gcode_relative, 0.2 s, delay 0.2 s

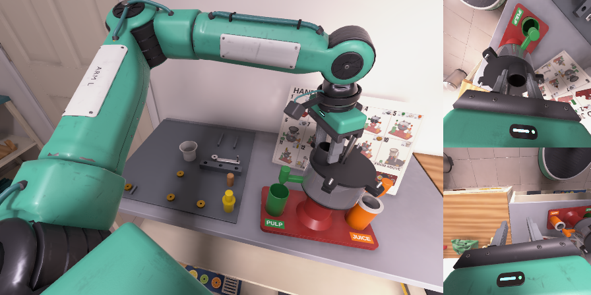R 545 -391 361, 0 0 -100, -50 87 0, 43. L 540 60 269, 14 -14 -98, 70 72 0, 40. Base. Head 36 40. Camera 123 49 566, 62 45 -64, 59 -81 0

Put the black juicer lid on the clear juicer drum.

T2 G91 G1 X0.1 Y-0.2 Z-0.4 A0.0 B0.0 C0.0 S54.4
